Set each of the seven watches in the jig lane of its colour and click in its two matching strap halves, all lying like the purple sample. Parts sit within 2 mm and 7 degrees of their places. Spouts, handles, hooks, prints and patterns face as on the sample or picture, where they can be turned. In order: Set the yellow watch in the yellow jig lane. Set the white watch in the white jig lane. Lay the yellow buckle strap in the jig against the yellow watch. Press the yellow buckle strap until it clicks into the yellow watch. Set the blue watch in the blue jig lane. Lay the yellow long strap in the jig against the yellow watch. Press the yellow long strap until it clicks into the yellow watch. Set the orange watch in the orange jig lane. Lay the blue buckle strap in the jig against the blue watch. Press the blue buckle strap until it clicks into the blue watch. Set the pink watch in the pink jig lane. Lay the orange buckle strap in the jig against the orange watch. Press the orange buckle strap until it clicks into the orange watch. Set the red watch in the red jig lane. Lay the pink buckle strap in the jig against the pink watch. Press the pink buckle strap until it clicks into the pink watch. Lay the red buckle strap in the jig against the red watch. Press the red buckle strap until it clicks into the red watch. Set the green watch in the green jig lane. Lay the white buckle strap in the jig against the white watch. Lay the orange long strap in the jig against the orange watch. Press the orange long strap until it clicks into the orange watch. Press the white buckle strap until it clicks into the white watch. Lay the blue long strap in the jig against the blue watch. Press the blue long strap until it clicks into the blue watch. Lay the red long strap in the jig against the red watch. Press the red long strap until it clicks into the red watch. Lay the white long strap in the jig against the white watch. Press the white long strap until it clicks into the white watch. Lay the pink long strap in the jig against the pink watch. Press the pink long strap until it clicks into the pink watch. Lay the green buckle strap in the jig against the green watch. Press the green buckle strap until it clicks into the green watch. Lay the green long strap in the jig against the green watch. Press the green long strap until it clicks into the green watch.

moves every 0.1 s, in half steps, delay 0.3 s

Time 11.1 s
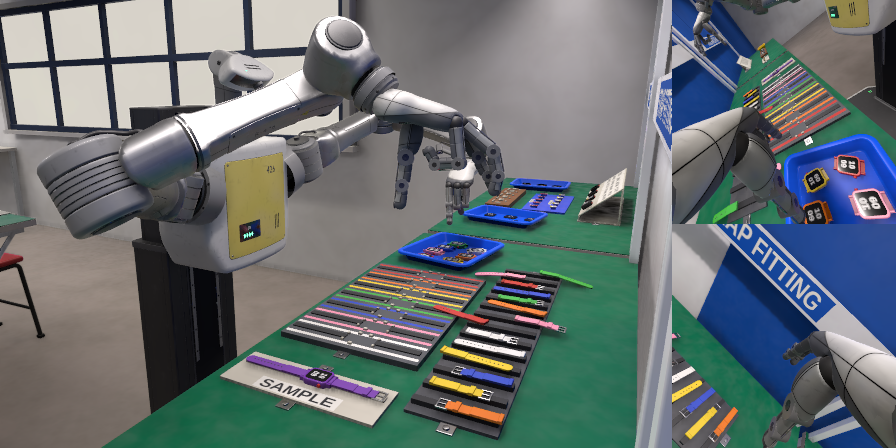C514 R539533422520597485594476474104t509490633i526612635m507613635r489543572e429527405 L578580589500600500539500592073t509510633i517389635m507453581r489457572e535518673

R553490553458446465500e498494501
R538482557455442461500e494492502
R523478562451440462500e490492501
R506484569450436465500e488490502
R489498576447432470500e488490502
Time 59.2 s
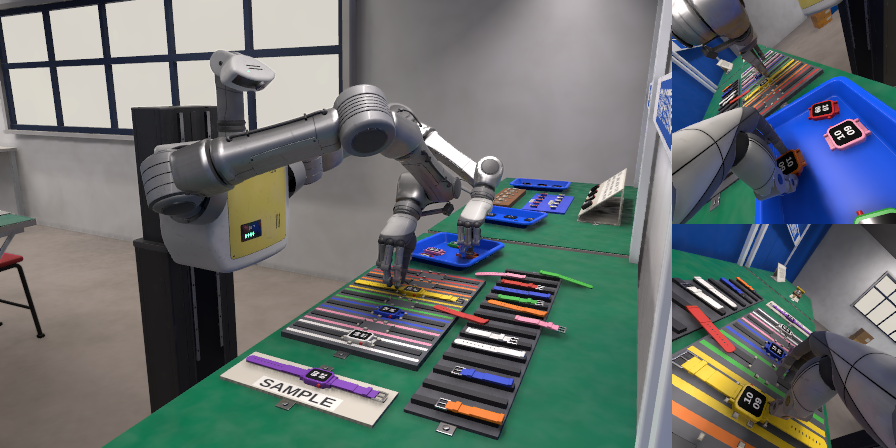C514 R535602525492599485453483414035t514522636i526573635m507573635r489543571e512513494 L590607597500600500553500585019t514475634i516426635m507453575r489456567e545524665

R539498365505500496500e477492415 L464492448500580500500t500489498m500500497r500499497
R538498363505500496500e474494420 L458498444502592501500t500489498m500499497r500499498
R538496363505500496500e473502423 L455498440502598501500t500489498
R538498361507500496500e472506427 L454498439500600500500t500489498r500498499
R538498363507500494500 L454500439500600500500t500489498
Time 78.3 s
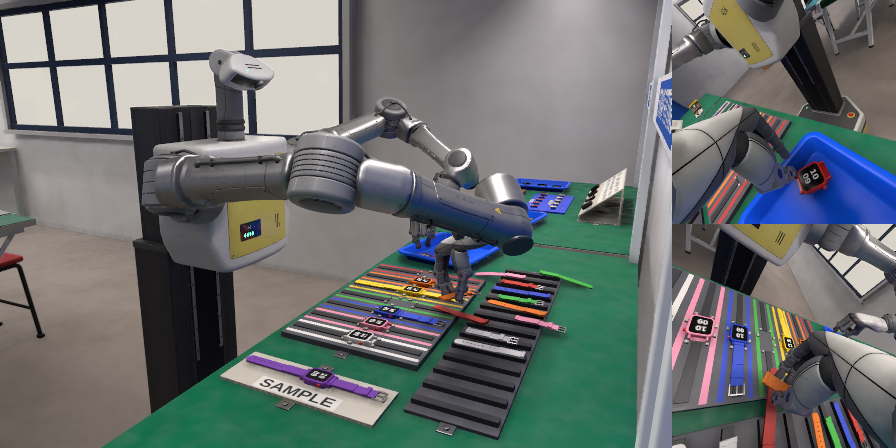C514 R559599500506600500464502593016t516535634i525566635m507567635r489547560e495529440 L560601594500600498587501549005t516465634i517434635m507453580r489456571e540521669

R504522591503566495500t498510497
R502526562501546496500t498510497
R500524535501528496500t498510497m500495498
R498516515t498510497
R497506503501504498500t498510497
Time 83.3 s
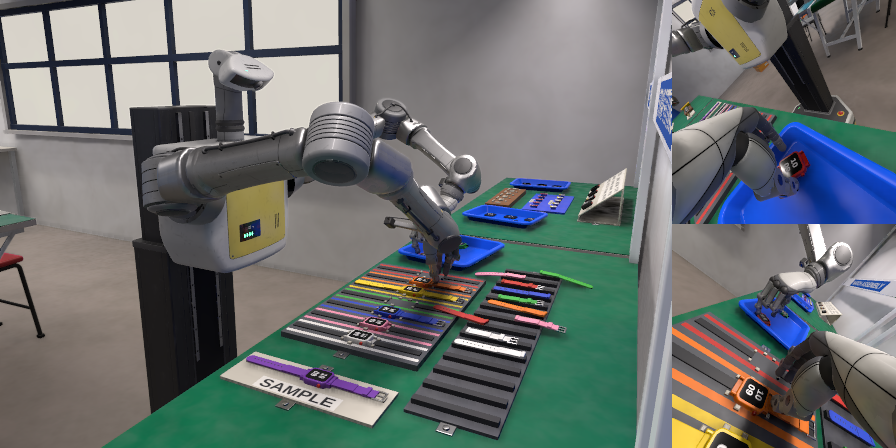C514 R561605544508599514550484585028t515529635i526573636m507573635r489544571e501520452 L563606600500600500589500546028t514480635i516419635m507453580r489456572e541522669

R535484442496500501500t500502499
R551488418495498504500
R562494400493498504500
R570498387491498505500
R572496384489498505500
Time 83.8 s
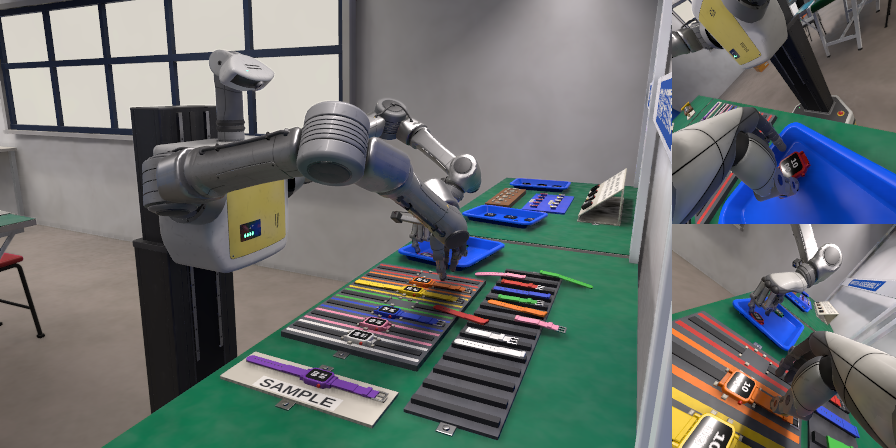C514 R565600537508599513550485585030t515527635i526573636m507573635r489544571e499520448 L563605599500600500589500546028t514480635i516419635m507453580r489456572e541521669

R572496384489498505500
R570498387490500503500
R563502398490500503500
R550508416492498502500
R537514441492498502500
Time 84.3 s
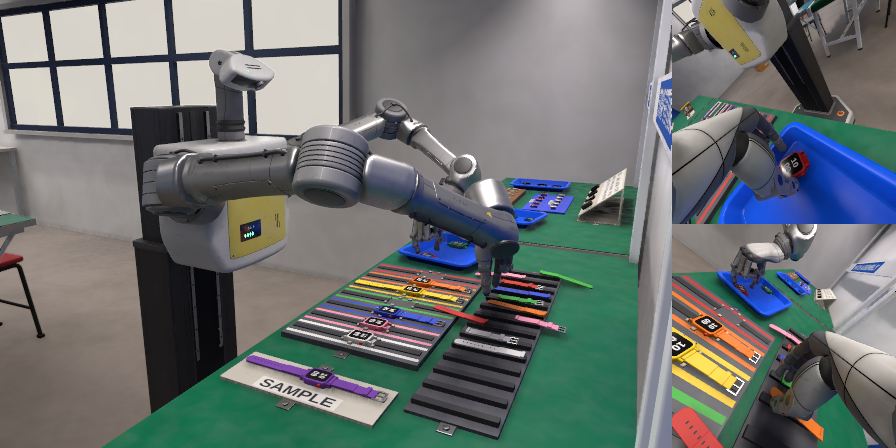C514 R583600509503600506549494587029t515528635i526573636m507573635r489544571e498528444 L563605599500600500589500546028t514480635i516419635m507453580r489456572e541521669

R521518465
R508516485
hold
hold
hold
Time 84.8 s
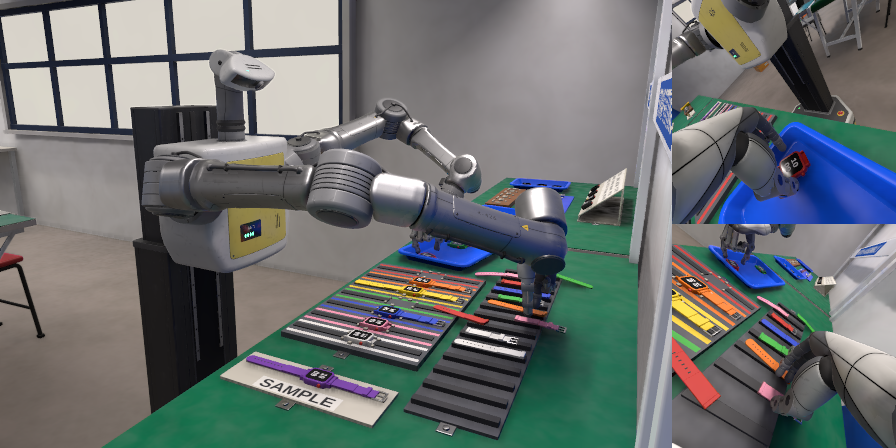C514 R595603489500600501548500588029t515528635i526573636m507573635r489544571e503537450 L563605599500600500589500546028t514480635i516419635m507453580r489456572e540521669

hold
R498498499
R497498497
hold
hold
hold
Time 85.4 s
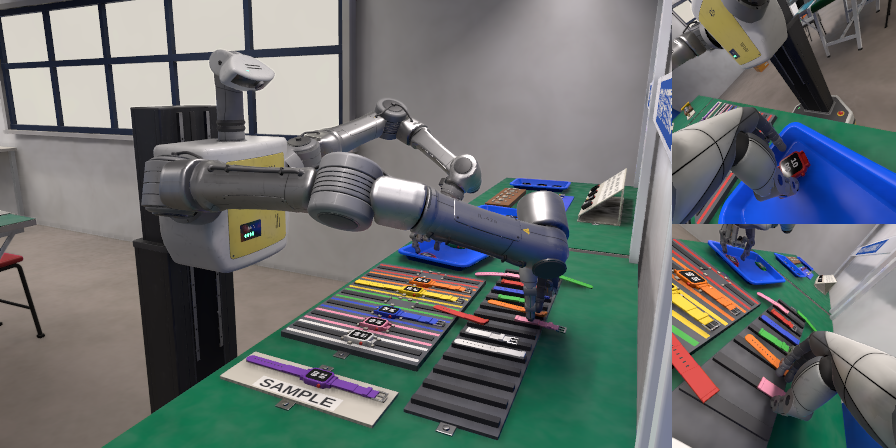C514 R596604488500600500548500588029t515528635i526573636m507573635r489544571e503538450 L563605599500600500589500546028t514480635i516419635m507453580r489456572e541521669

R496506499 L496504499
R496512499 L495512497
R496516499 L497516497
R498516501t501503500i499498500m500499501 L498516499t501496499i500501500
R498512501t501506500i499494500m500495501 L498510499t501493499i500505500
R496508499t501506500m500492500 L498506499t501494500i500508500
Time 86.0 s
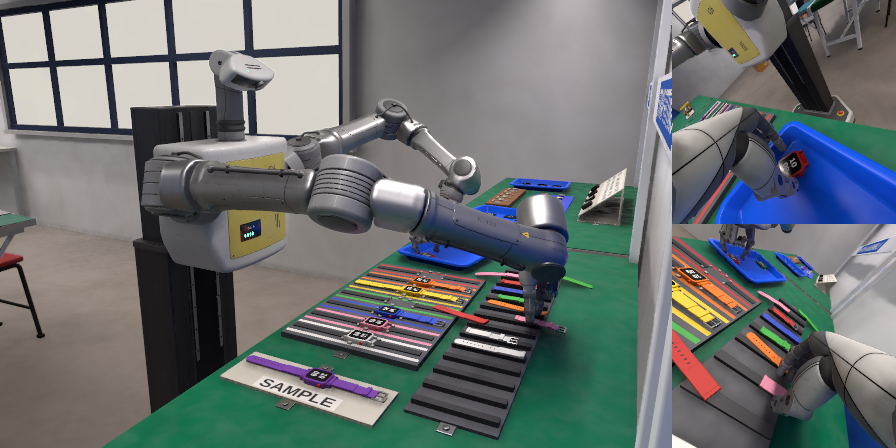C514 R595605488500600500548500588029t515528635i526573636m507573635r489544571e503539450 L563607599500600500589500546028t514480635i516419635m507453580r489456572e541522669

R496502499t501506500i500494500 Li500504500
Rt501503500 Lt500501500i500501500
Rt500505498i500498499r500500499 Lt500496499i500504499m500500499r500500499
Rt501510497i499497498m499497498r500500497 L498500501t501492498i501508498m500500496r500500497
Rt501513496i499495498m499496498 Lt501489498i501510498
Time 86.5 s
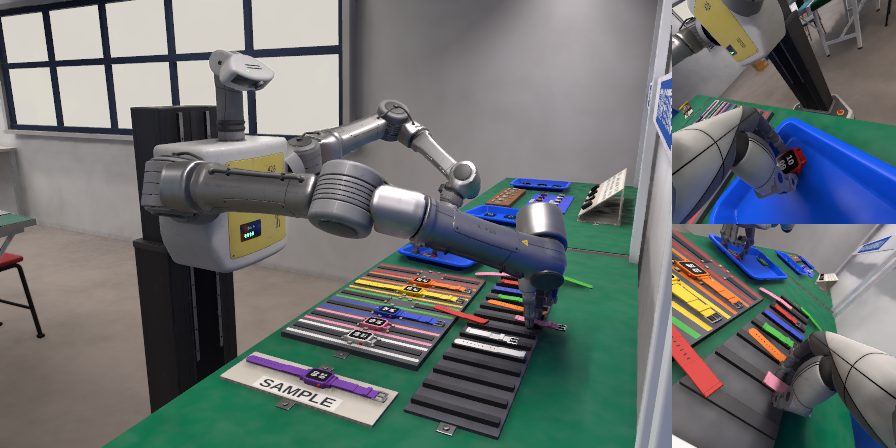C514 R596608488500600500548500588017t516533635i525567636m507567636r489544571e503541450 L563609599500600500589500546020t514475634i516423635m507453580r489456572e542523668

R496496499t501511497r500500497 L498496499t500490498m500500497r500500497
R493484498t501511497i499494499m500494498r500500497 L498484499t501489498i501510498m500500497r500500497
R487468498t501511497r500500497 L498468499500502500500t501489498m500500497r500500497
R469454495499500498500t501511497r500500497 L496454495500510500500t500489498m500500497r500500497
R448452493t501511497m500495498r500501497 L494448487500522500500t500490498m500500497r500499497
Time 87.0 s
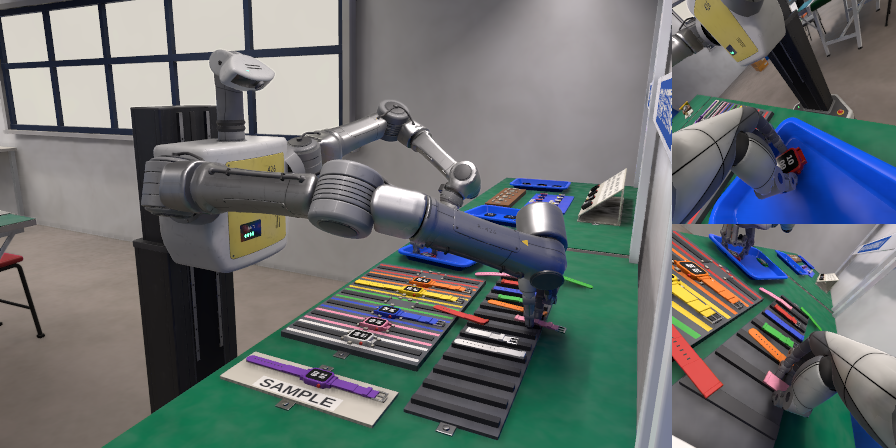C514 R595608488500600500548500588016t516535634i525567635m506567635r489544568e503541450 L563609599500600500589500546019t515473634i517424635m507453576r489456568e542523668

R423464486499500498500t500511497i500494498r500501497 L494460475500540500500t500490498i501511498m500500497r500499497
R401482482499500496500t500511497r500501497 L496478466502556499500t500490498m500500497r500499497e553494440
R387494478499500496500t500511497 L495492456502574499500t500490498m500500497e567494417
R379498478499500496500t500511497r500501498 L493496448502586499500t500489498m500499498r500499498
R377500479498500499500t500511497 L492498446500592500500t500489498m500499498
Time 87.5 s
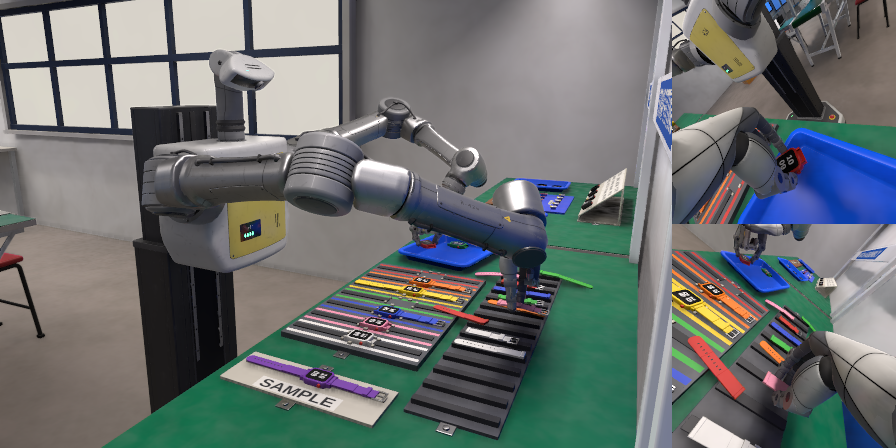C514 R583599486502600499548500588016t516535634i525566636m507566635r489545563e495530440 L563599596500600499596500527018t515473634i516424635m507453571r489455563e543521666

R377498480498500499500t500511497r500501499 L492498446500592500500t500489498r500499499
R377500480499500498500t500511497 L493498448502592499500t500489497r500499499
R382502481499500498500t500511497 L493498448502590499500t500489497e541490400
R394512482499500498500t500511497 L492498446502592499500t500489497e533486402
R414522486t500511497 L492496446499592498500t500489498e524488407
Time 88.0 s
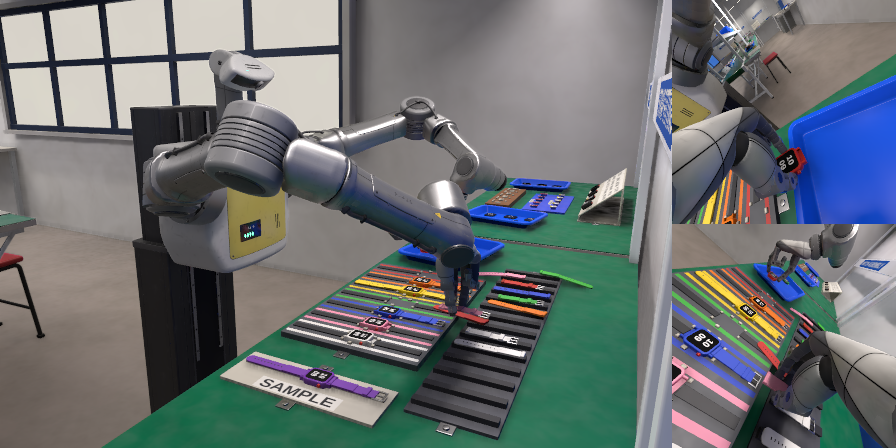C514 R553598481506600496548500587015t516535634i526566635m507566635r489546560e472518422 L562599583500600499587500451019t515473634i516424635m507452568r489454561e559520644

R443530490498500501500t500511497 L493498448499590498500t500489498e518490415
R467528495t500511497 L493498448500590500500t500489498e512486423
R483518499t500511497 L495498449500590500500t500489498e507484427
Rt500511497 L494500452499588498500t500489498e498468430
Rt500511497 L494506458499576498500t500489498e494468439
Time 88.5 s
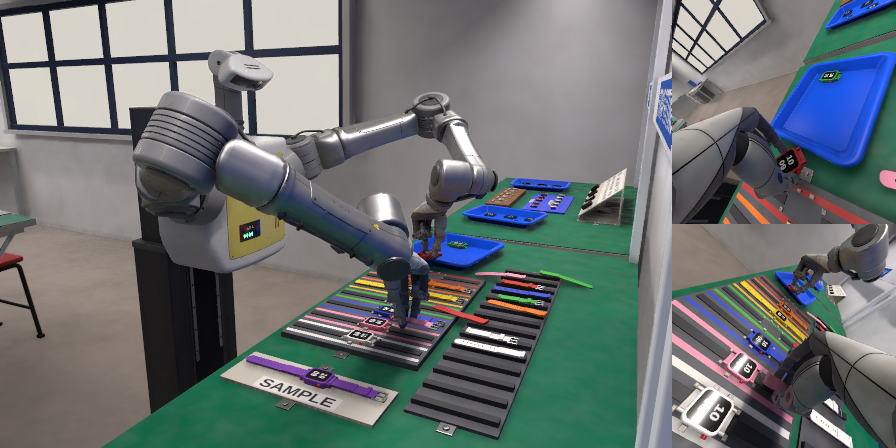C514 R532603477509599495549500587015t516535634i526566635m507566635r489546560e454515414 L560599569500600500523500403019t515473634i516424635m507452568r489454560e566517621

Rt500511497 L494516466500560500500t500489497e496482453
Rt500511497 L496522478500540500500t500489497e503506470
Rt500511497 L497522489500524500500t500489497e505512482
R501498502t500511497 L499514496t500489498
Rt500511497 L498504501t500489498
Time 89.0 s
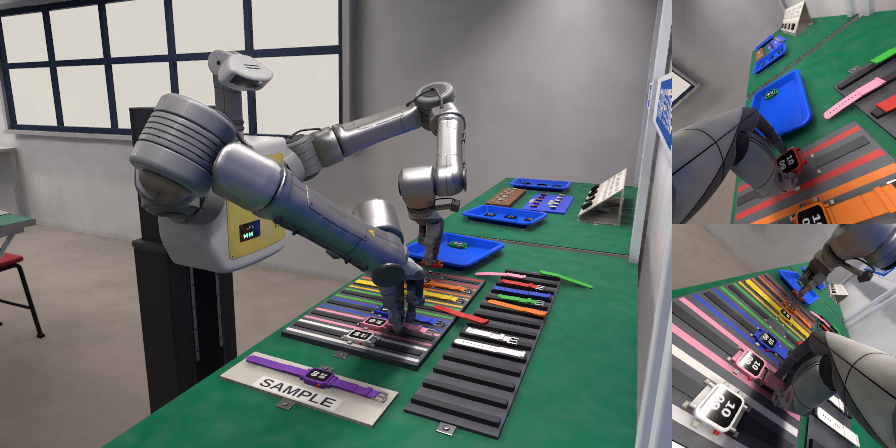C514 R531605477508600495549500587015t516535634i526566635m507566635r489546560e453516413 L559601558500600500458500409019t515473634i516424635m507452568r489454560e566510605

Rt500511497 Lt500489498
Rt500511497 Lt500489498
Rt500511497 Lt500489498
Rt500511497 Lt500489497
Rt500511497 L501500502t500489497
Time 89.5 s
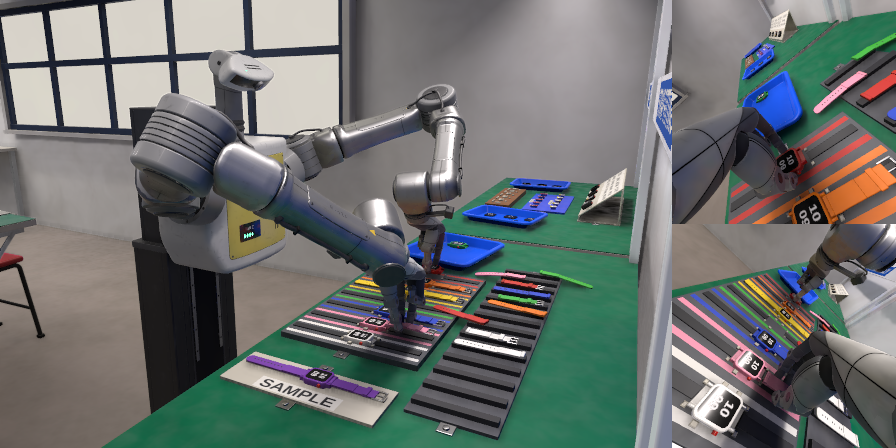C514 R531605477508600495549500587015t516535634i526566635m507566635r489546560e453516413 L559604557500600500451500413019t515473634i516424635m507452568r489454560e567512603

R499498502t500511497 Lt500489497
Rt500511497 Lt500489498
Rt500511497 L499498502t500489498
Rt500511497 Lt499489498
Rt500511497 Lt499489498
R498500507t500511497 L498502501497500497500t499489498
R497500518501498498500t500511497 L498506501495500491500t499489497
R496500520t500511497 L498510501495500489500t499489497
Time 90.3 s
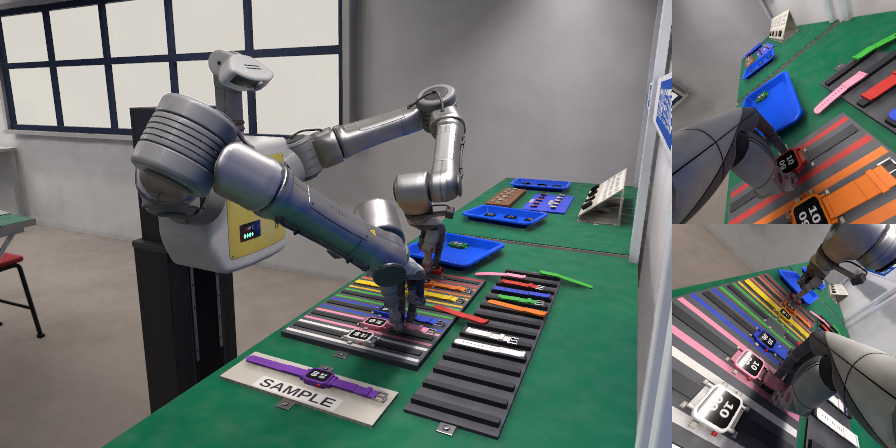C514 R531605477508600495549500587015t516535634i526566635m507566635r489546560e454516413 L559604557500600500452500412019t515473634i516424635m507452568r489454560e567512603

R497502511t500511497 L496510501t499489497
R497504503t500511497 L498506501t499489498
R498506501t500511497 L498504501t499489498
R498506501t500511497 L498502501501500502500t499489498
R498504499t500511497 L498502501505500509500t499489497
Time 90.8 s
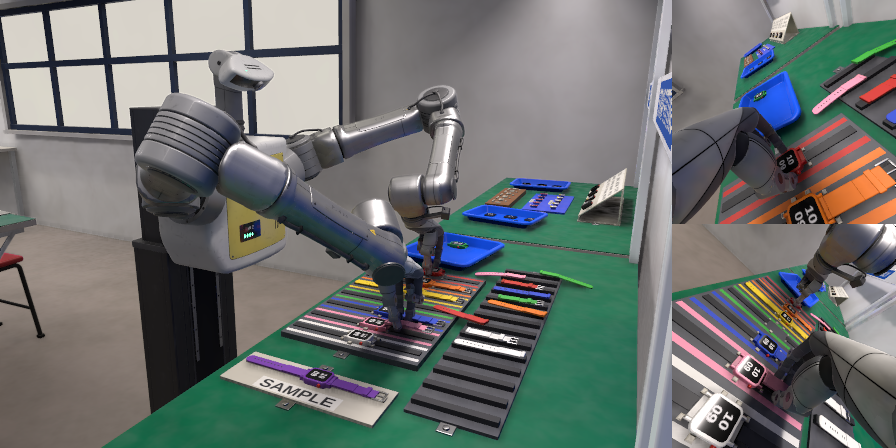C514 R531605480509599496548499588015t516535634i526566635m507566635r489546560e455516414 L559606557505600497452500413019t515473634i516424635m507452568r489454560e567513603

R498502499t500511497i498494498 L498500501505500511500t500494499i501505499
Rt500511497 L498500501t500501500i500501500
Rt500511497i499494498 Li500499500
Rt500511497 Lt500501500
Rt500511497m500496498 Li500499500
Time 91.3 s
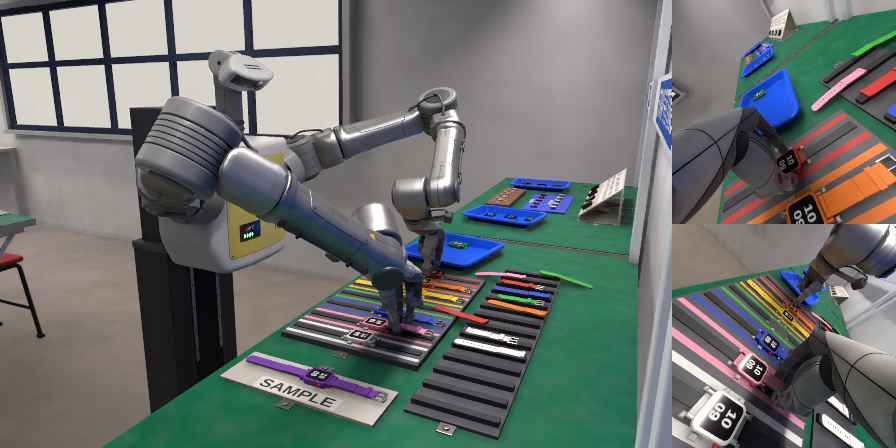C514 R530607479509599496548499588015t516535634i526566635m507566635r489546560e455517414 L559607557501600500452500412019t515473634i516424635m507452568r489454560e568514602

Rt500511497 Lt500501500i500499500
Rt500511497 Lt499504500i500496500
Rt500511496
Rt500511497 Lt499504500m500501504r500501503
Rt500511497 Lm500501506r500501506
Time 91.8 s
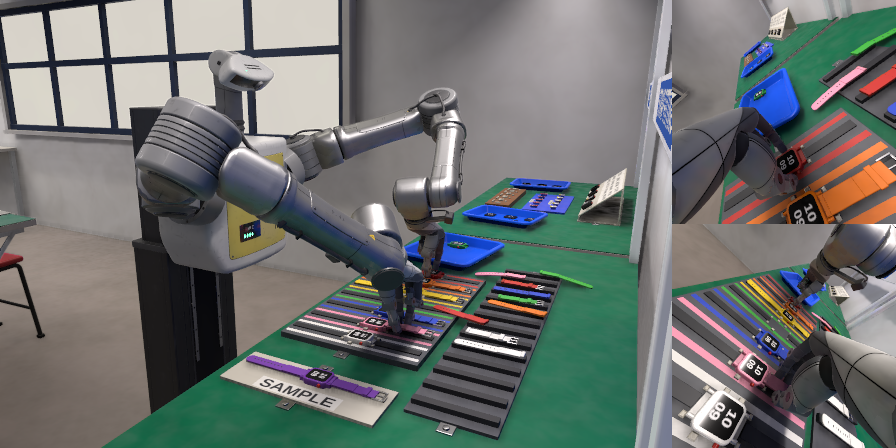C514 R530607479509600496548499588016t516535634i526566635m507566635r489546560e455517414 L559607557500600500452500413022t514475634i516422635m507452568r489454560e568514602

R499500502t500506499i499497499m500498499 Lt500501500m500500506r500501507
Rt500501500i500501500m500500501 Lm500500507r500501506
R499500502t500499500m500501500 Lm500500506r500501505
R499500502i500501500 L498496501m500501505r500501504
R499494502t500499500m500501499 L498486501
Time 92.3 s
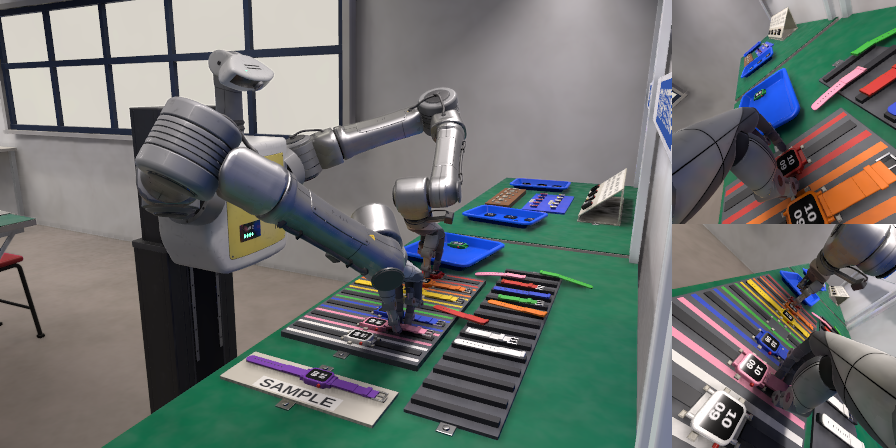C514 R531607479509599496548499588016t516534634i525566635m507567635r489546560e455517414 L559607557500600500452500413028t514480634i516419635m507453573r489455565e568514602

R499482502t500499500i500501500m500501500 L499476502m500500501r500501501
R498474507506498498500t499495500i500505500m500505500r500500501 L500472506500496500500t501496500i500503500
R495474518516498499500r500498505 L503476511500488500500t501493500i500507500
R493484525523498501500r500497507 L509480522500474500500t502490500i500510500
R496496528526500503500t500499500r500497507 L515484537500456500500t502489500i500511500
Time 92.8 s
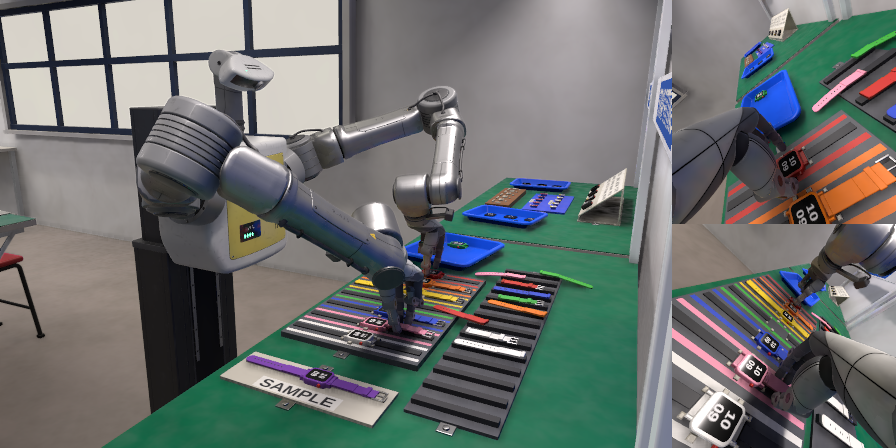C514 R531606480509600496548499588020t516532634i525568635m507568635r489546560e455517414 L559605557500600500452500413028t514480634i516419635m507453580r489456571e567513603

R495506525521500502500r500499506 L522488554500438500500t500498500i500502500e497506547
R493512517513500500500m499500500 L528494567500422500500t501494499i501506499m500500498r500500498e495508560
R490516509 L530498572500414500500t500500501i500502500m500500501r500500501
R493520506r500500501 L531500576500412500500t501497500i500504500r500500501
R493524504 L533500576500412500500m500500501r500500501
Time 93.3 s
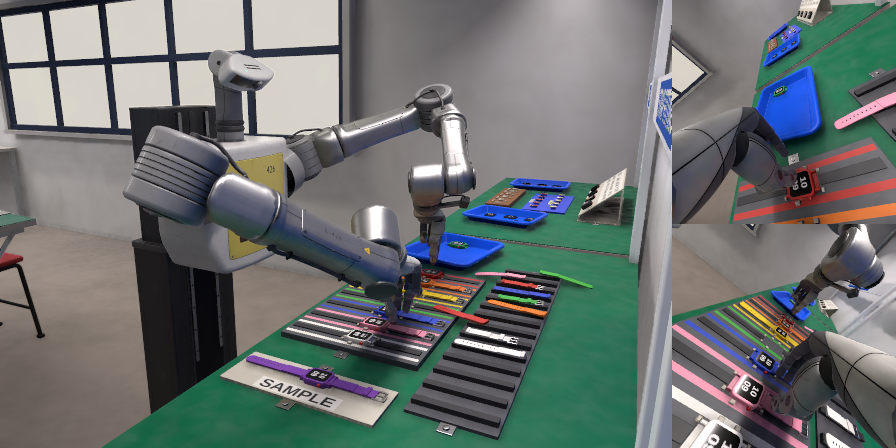C514 R530603486508599513547484587029t515528634i525573635m507573635r489543569e451526410 L562600564500600500480500402011t515468634i516430635m507453580r489457571e566512612

R493534504 L533502576500412500500t501492498i501507498m500500498r500499498
R493538504 L533500576500410500500t500499500i500501500m499500500r500500499
L535500575500410500500t500496499i500504499m500500499r500500499e472516575
R494528508 L535500573500412500500t499503501i499497501m500500501r500500501e467510572
R496514507t499496502 L535500573500412500500r500500501e465512571
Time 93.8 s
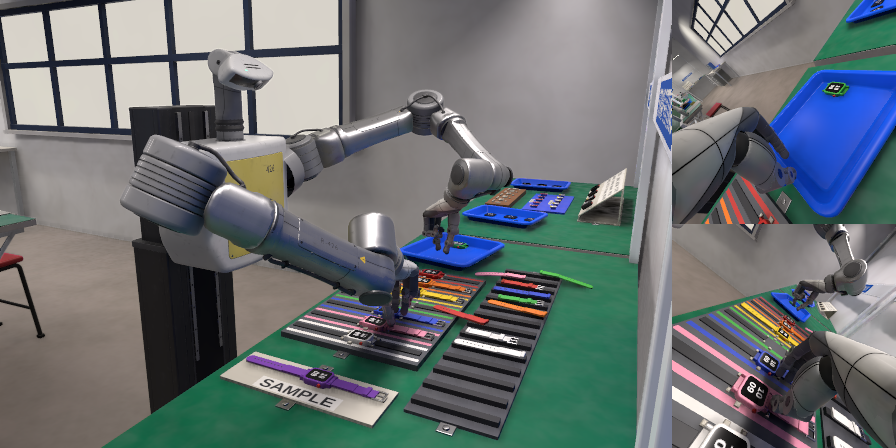C514 R529605486509599514547483587027t515529633i525573635m507573635r489543571e451528409 L571600583500600500556500417005t516465634i517435635m507453580r489457571e563516633

R497500505 L533498576500412500500e461512570
R497490505t499496502 L531498576500412500500
R502482506 L529496575500412500500
R512476511t500499500 L528496573499412498500
R532478522500500500500t500502499 L529498571499414498500
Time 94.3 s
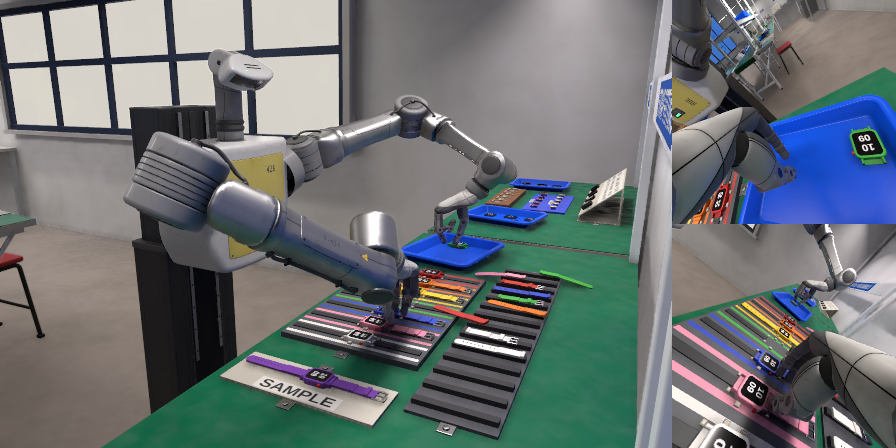C514 R529605487508599514547484587028t515529634i525573635m507573635r489543571e452527410 L580600602500600500599500483005t516465634i517434635m507453580r489456571e554519653

R553484538496500501500 L528500565499420498500
R577490556494500502500 L523504556500434500500
R596494569494500502500 L516512541500452500500
R606498575494500502500 L509520524499470498500
R609498578494502502500 L503524511501486498500
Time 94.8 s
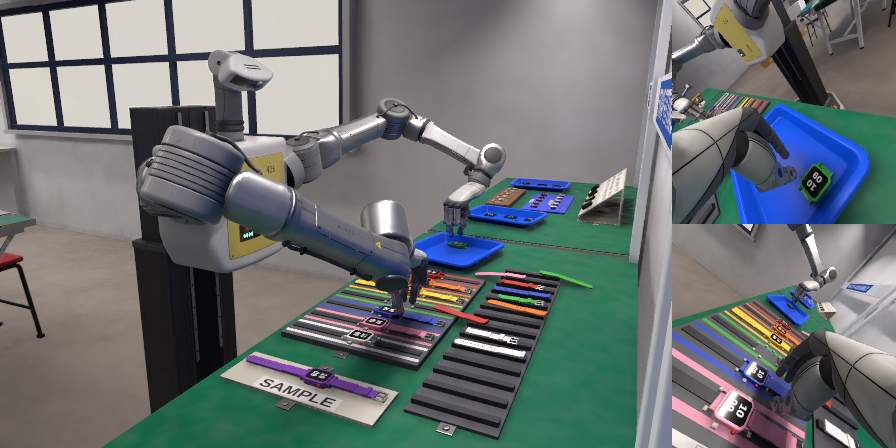C514 R535600491507599514547484587029t515528634i525573635m507573635r489543571e458525413 L588600621500600500582500557005t516465634i517434635m507453580r489457571e541522669

R610498580494502502500 L499518502
R610498580492502502500 L498506499499500498500
R610498580492500500500
R610496580494500500500 L496498499
R609496578494502500500
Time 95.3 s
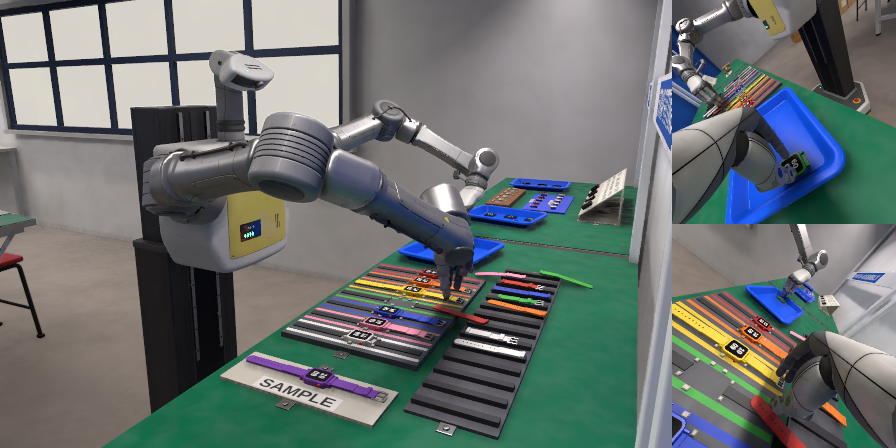C514 R562600510504600509548490587029t515528634i525573635m507573635r489543571e487523433 L591605627500600501565500576005t516465634i517434635m507453580r489457571e537523672

R607498577494502500500
R597502571494502500500
R580508557494502500500
R556512540
R532516522497500497500
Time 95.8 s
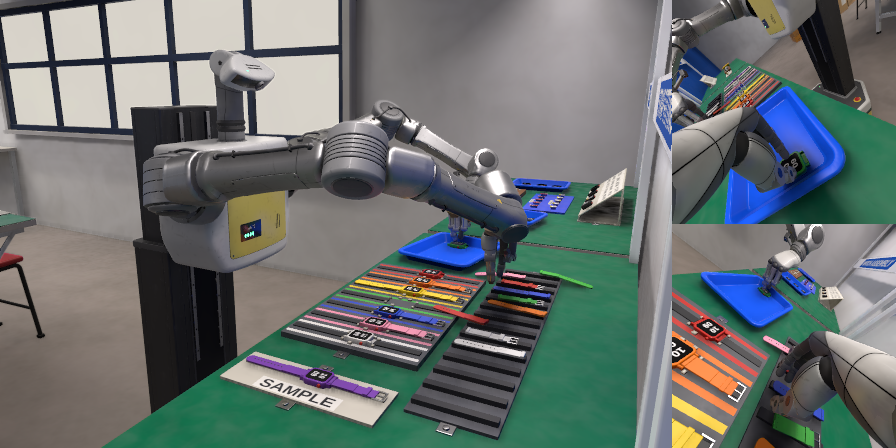C514 R591600531500600503548497588029t515528634i525573635m507573635r489543571e509529464 L591605627500600500565500576005t516465634i517434635m507453580r489457571e537523673

R513514509
R502506501
hold
hold
hold
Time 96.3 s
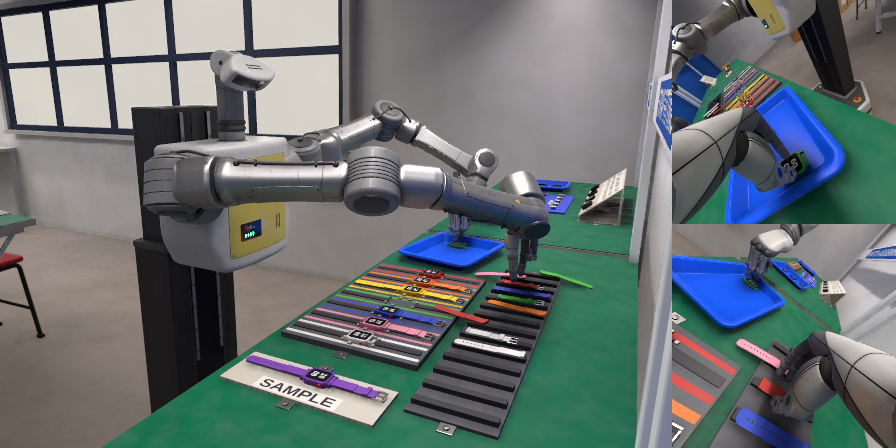C514 R605604540499600500548500588029t515528634i525573635m507573635r489543571e516540486 L591605627500600500565500576005t516465634i517434635m507453580r489457571e537523673

hold
R495498497 L497496497
R493498496
hold
R495496497
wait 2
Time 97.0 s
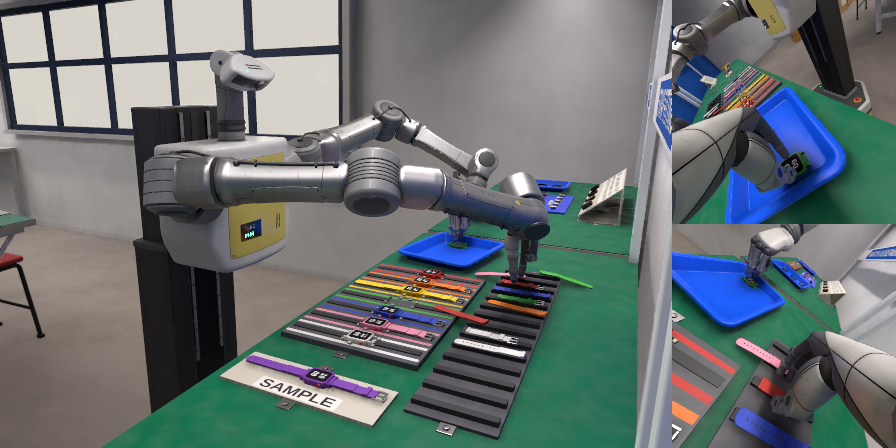C514 R605604540500600500548500587029t515528634i525573635m507573635r489543571e516540485 L591605627500600500565500576005t516465634i517434635m507453580r489457571e537523673

R496506499 L495502497
R496512499 L495508497
R496516499 L498510499501500502500
R498516499t500502500i500498500m500498500 L499508498
R498514499t501505500i500495500m500495500 L498504499
R495508497
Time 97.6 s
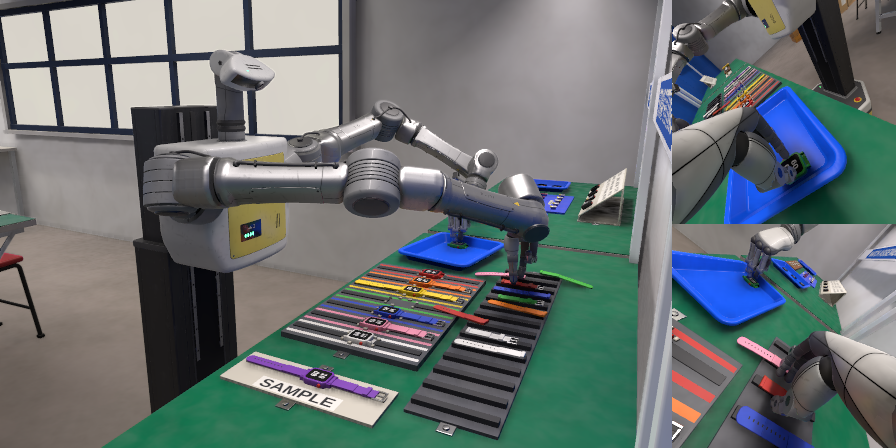C514 R605605540500600500548500588029t515528634i525573635m507573635r489543571e516541485 L590606627500600500565500576005t516465634i517434635m507453580r489457571e537523673

R496502499t501505500i500495500m500495500 L493502498i500498501
Rt501504500i500495500m500495500 L489502493
Rt500501500i500495500m500495500 L486502488
Rt500504499i500499499m500499499 L483502484
Rt501509497i499498498m500498498r500501498 L485502484e503492495
